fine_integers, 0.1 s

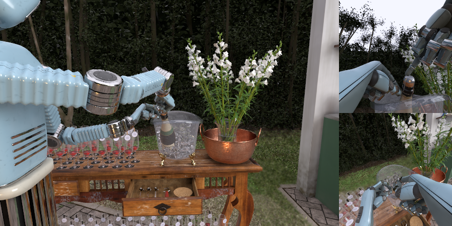R 428 389 1178, -67 29 -69, 55 81 -20, 0, tips 35 119 86, 32 167 127, 6 62 69, -10 58 62, -22 57 57. L 434 493 1130, 80 32 -50, -13 -72 -68, 0, tips 17 -80 126, 18 -92 127, 7 -74 75, -9 -64 61, -21 -62 54. Camera 488 -602 1342, 1 98 -18, 100 -1 -2
42759,38897,117823,-7794,-21935,-701,0,3478,11855,8552,3177,16718,12654,593,6238,6898,-952,5814,6219,-2153,5742,5681,43433,49308,113005,-22283,5853,-10590,0,1739,-8050,12604,1832,-9200,12662,653,-7375,7493,-941,-6354,6145,-2106,-6178,5403

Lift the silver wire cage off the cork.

42747,38972,117669,-7813,-21930,-622,0,3482,11848,8551,3111,16803,12555,594,6280,6933,-974,5827,6223,-2091,5741,5649,43364,49543,112899,-24392,5159,-11364,0,1836,-10165,11598,2331,-6818,11572,737,-7168,7301,-1028,-6380,6149,-2113,-6179,5310
